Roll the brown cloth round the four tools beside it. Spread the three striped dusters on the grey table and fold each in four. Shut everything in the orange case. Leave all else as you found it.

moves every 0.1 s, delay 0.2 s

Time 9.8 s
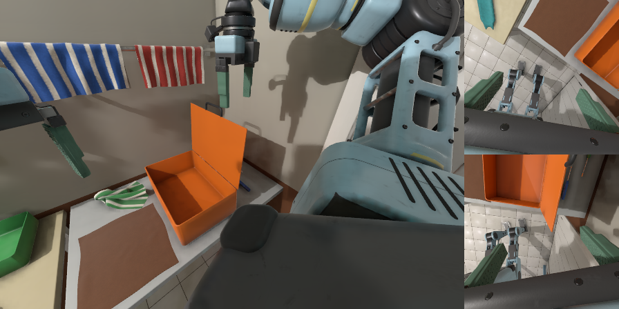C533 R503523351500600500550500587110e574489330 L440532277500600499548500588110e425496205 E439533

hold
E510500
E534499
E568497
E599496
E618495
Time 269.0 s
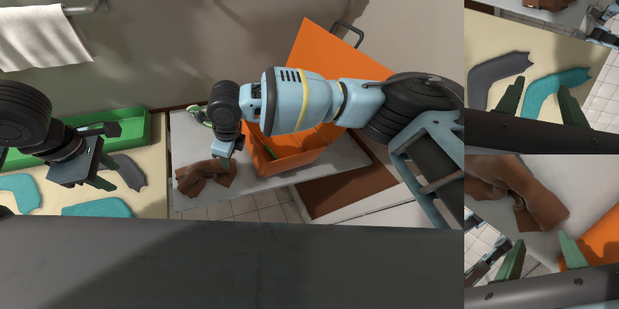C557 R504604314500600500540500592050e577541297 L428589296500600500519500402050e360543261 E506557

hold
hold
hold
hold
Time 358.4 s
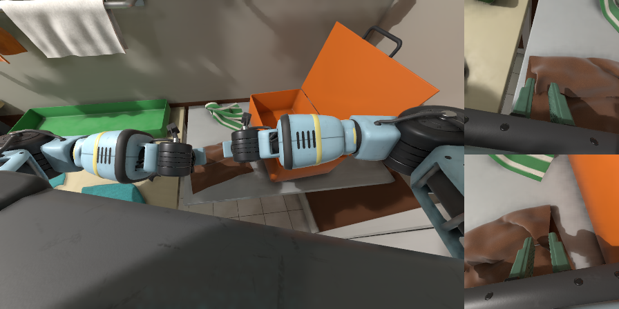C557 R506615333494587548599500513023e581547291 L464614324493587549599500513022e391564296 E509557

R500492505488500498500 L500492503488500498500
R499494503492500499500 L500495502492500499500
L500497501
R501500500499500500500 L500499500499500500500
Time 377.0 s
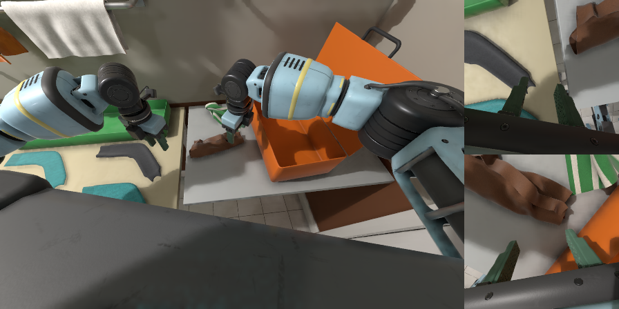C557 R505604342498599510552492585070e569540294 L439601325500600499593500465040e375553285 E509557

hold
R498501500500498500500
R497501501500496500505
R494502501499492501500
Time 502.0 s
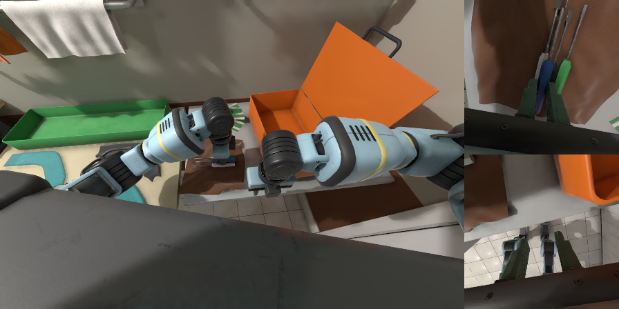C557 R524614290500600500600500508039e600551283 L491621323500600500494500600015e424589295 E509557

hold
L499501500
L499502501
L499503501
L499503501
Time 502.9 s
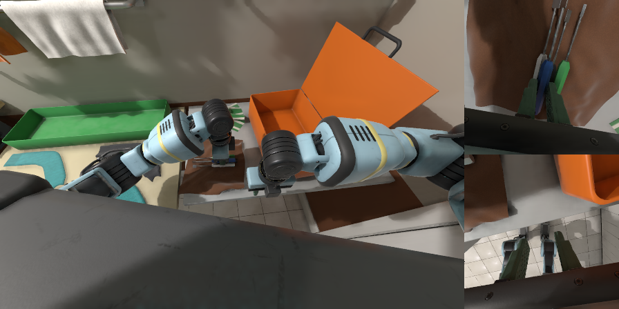C557 R524614290500600500600500509039e600551283 L491622324500600500494500600015e423589295 E509557

L500502500500500500500
L500502500
hold
hold
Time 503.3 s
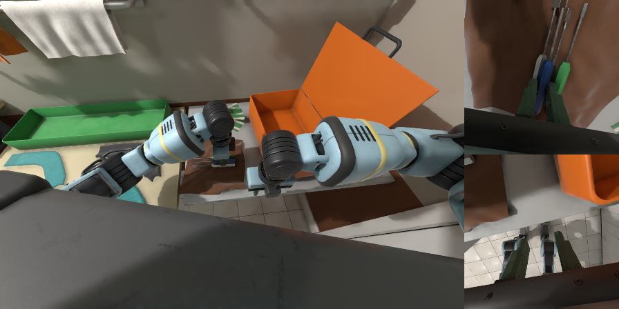C557 R524614290500600500600500508039e600551283 L491623324500600500494500600015e424590295 E509557

hold
L500500500500500500510
L500500500500500500509
hold
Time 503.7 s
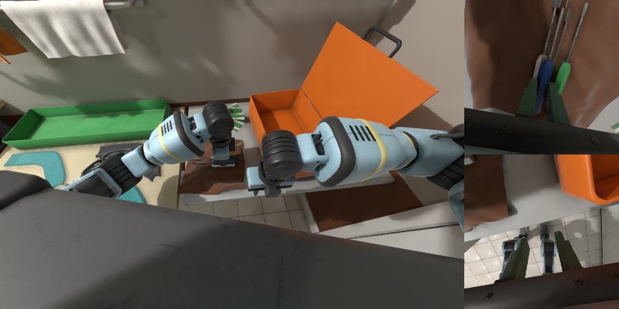C557 R524614290500600500600500508039e600551283 L491624324500600500494500600022e424590294 E509557

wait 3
L500499500
L500497500
L501494500
L500492500500501500504
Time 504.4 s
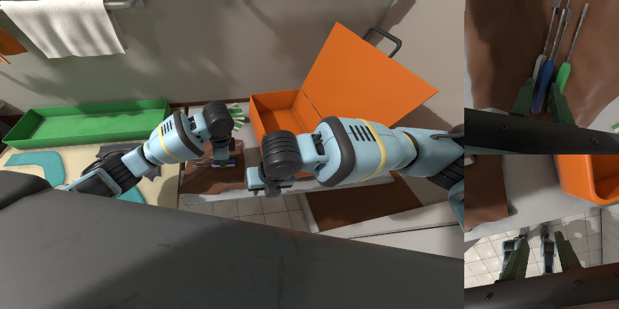C557 R524614290500600500600500508039e600551283 L491623324500600500494500600024e424590295 E509557

L498490499500503500500
L496488498500506500503
L495486497500510499500
L493485496500512500500e489487508
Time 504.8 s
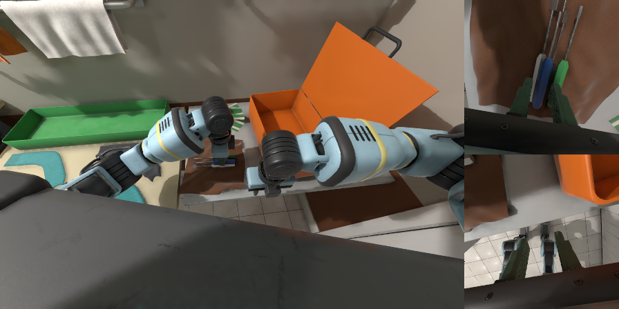C557 R524614290500600500600500508039e600551283 L490619323500600500499500600031e423588296 E509557

L493488497500510500500e488485509
L495491498500507500500e491488507
Le495493503
L500499500500501500500
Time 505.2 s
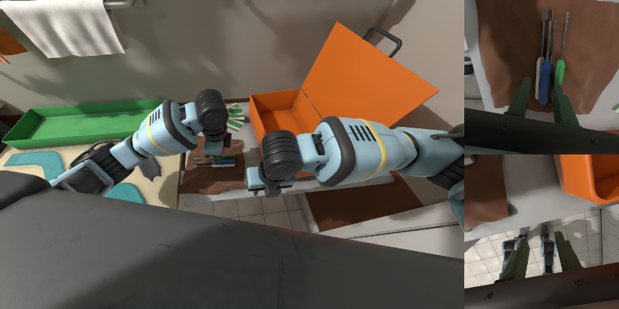C557 R524614290500600500600500509039e600551283 L488613322500600500513500599031e419583299 E509557

hold
hold
B499500501
B493500511
B483500527
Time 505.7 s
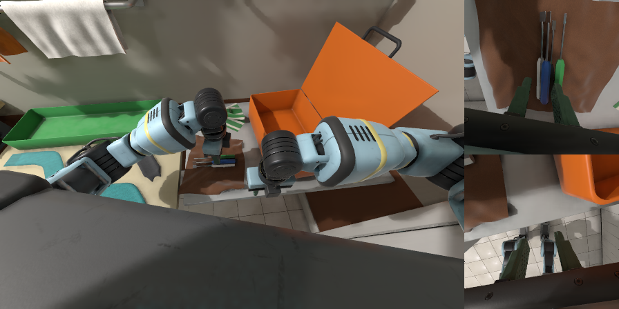C557 R524614290500600500600500508039e600551283 L488613322500600500514500599031e418582299 E509557

L499499498 B475500539
B474501538
B483501524
hold
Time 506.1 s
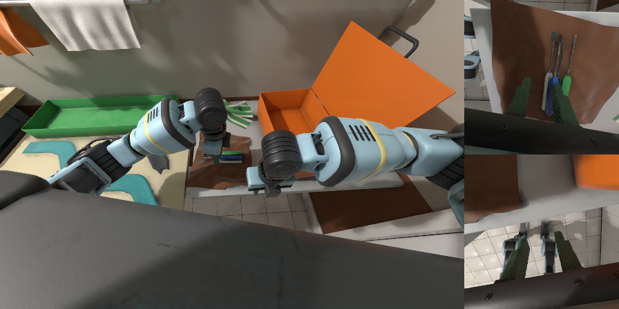C557 R524614290500600500600500509039e599551283 L488613322500600500514500599031e417582297 E509557

hold
hold
hold
hold
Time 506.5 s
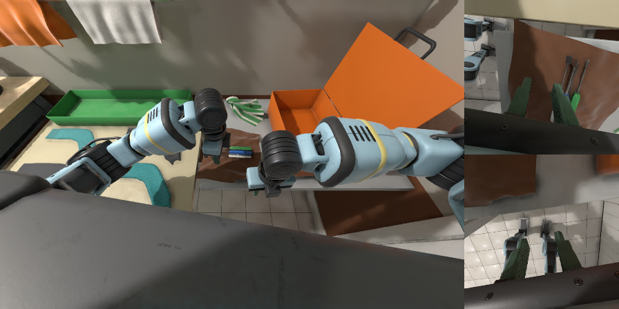C557 R524614290500600500600500508039e600551283 L487613322500600500514500599031e418582298 E509557

hold
hold
R500500501500499500503 L500500500500503500503
R500500500501497500505 L499499499501506500505e496492504
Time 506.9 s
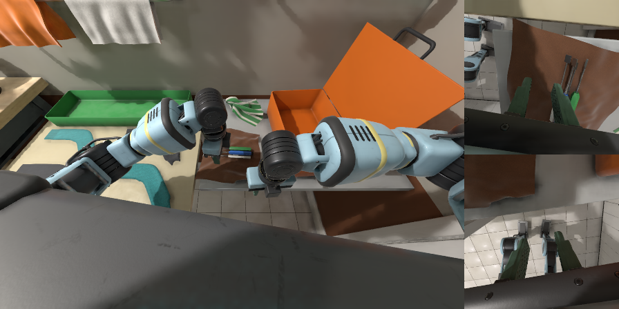C557 R524614290500600500600500508039e600551283 L487613322500600500514500599031e419582299 E509557

R500500500501495500500 L499498499501511501500e492485507
R500499501501494499500 L499498498501515501503e492482509
R500499502501493499500 L499498498501517501500e491481509
R500500502501492500505 L498498498501518501500e492482508
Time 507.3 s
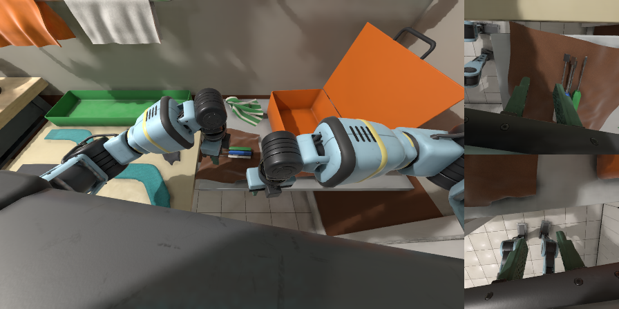C557 R524614290500600501599500514044e600550284 L487613322499600501526499597039e416577302 E509557

R499500502502492500500 L498497498502518501500
R500500501502492499500 L498498497502518501505
R500499501502492499500 L498498497501518501500e495487504
R500499502501492500505 L498497498501518501503e494481506
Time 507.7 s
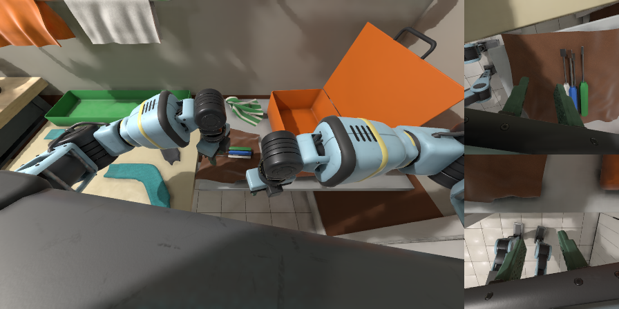C557 R524614291500600504597499525049e600549284 L486612320498600504551498586044e413572304 E509557

R499500502501492500500 L498497498501518501500
R500500502502492500500 L499498498501518501503
R499499501502492500500 L499498498501519501500
R500499502502492499505 L499498498502519501503
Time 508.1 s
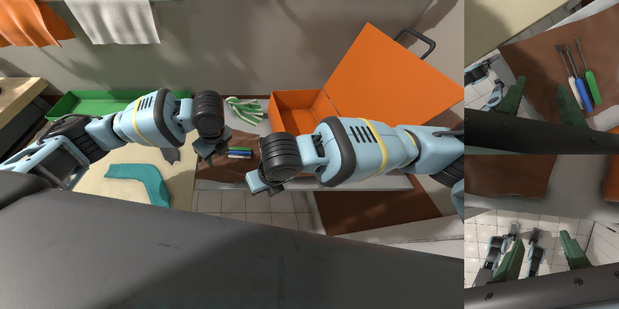C557 R524614291500600506593498537054e600549284 L486611320498600506572497569050e412567305 E509557

R500500502501492499500 L498498497502518501500
R500500501501492500500 L498497498501518501503e495492502
R499500501502492500500 L498498498501518501500
R499500502503492499505 L498499497502518502504
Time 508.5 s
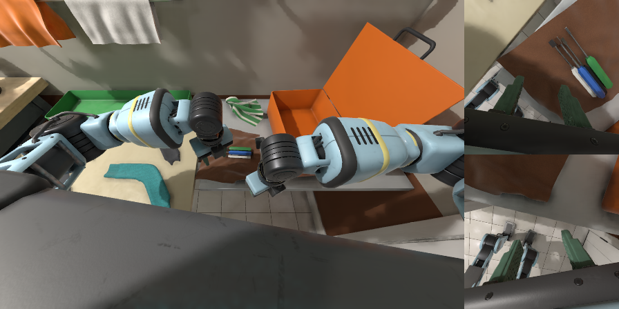C557 R524613292500600508588496548059e600548284 L485610318499600509589497546056e410564306 E509557

R499500502503492498500 L497499497503518503500
R500500502503492498503 L497500496503517504504
R500500503504491498500 L496500496503517504500
R499500503504491498504 L496501496504518504503
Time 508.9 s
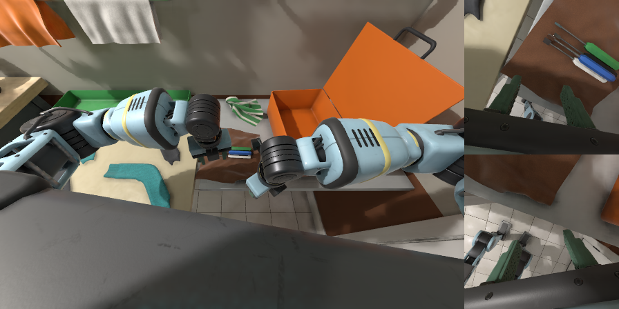C557 R524613293500599512581492558067e599547284 L484609317498599512598499520064e409562306 E509557

R499500502504491498500 L496501496504517504500
R499501503504491498503 L496501496504517504504
R499501503504491498500 L497500496503517504500
R499500502504492498503 L497500496503517504504e498492501
